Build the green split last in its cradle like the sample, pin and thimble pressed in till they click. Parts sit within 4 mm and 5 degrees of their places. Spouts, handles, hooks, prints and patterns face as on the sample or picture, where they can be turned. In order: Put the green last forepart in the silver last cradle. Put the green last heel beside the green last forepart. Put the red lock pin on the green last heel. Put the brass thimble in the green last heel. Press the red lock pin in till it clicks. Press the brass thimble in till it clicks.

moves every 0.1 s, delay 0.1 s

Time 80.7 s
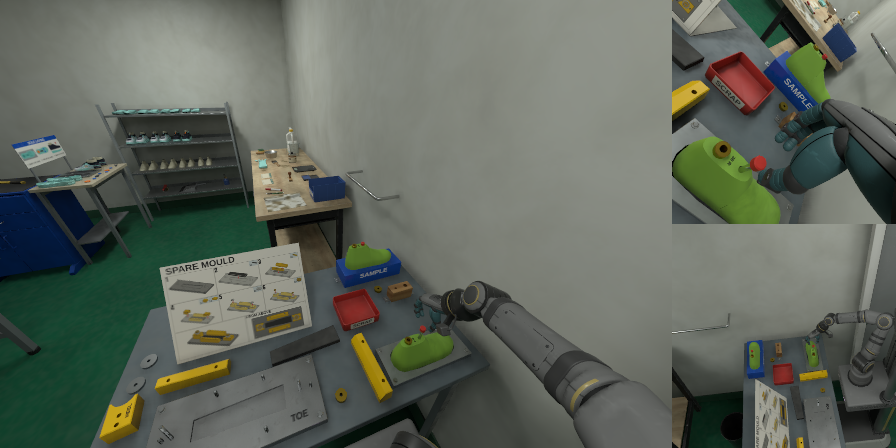C531 R560635346500600499467501594034t512516605i518563606m504563605e562567248

R500501501
hold
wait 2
Rt513506500i501508500m500504501
Rt535522493i502528496m500517502
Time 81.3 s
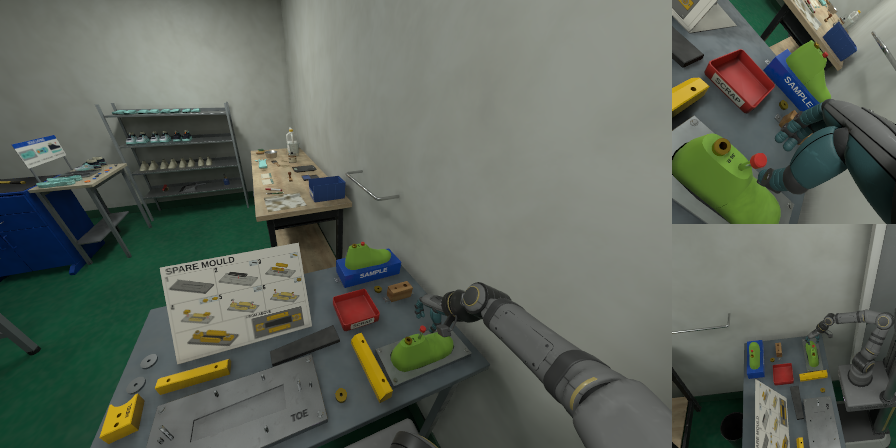C531 R561636346500600499467501594034t513517605i518563606m504563605e562567248

Rt543540480i503545486m500546495
Rt530552467i504543479m500557483
Rt501553462i502527483m500544480
Rt490535474i501511491m500517488
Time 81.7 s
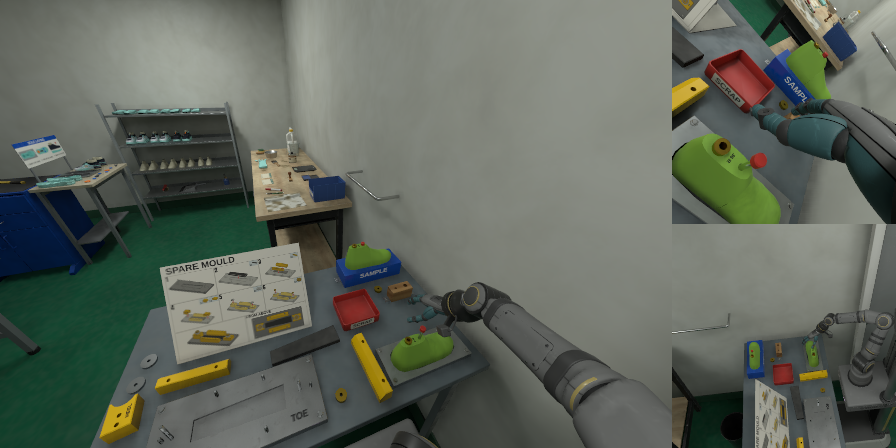C531 R561636346500600499467501594039t561561581i521610591m504615598e562567248

Rt489516488i501506495m500506494
Rt496501501i498494506m500497502
Rt496489508i493469520m499468515
Rt491477511i492442523m500427505
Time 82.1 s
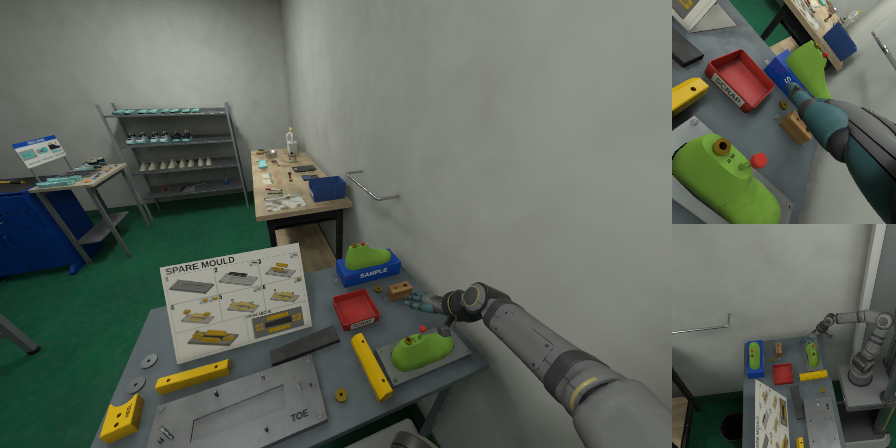C531 R561636346500600499467501594021t550584564i521614589m503623592e562567248

Rt481467507i495436512m502421474
Rt474462498i499452501m502448460
Rt480473495
Rt488486495
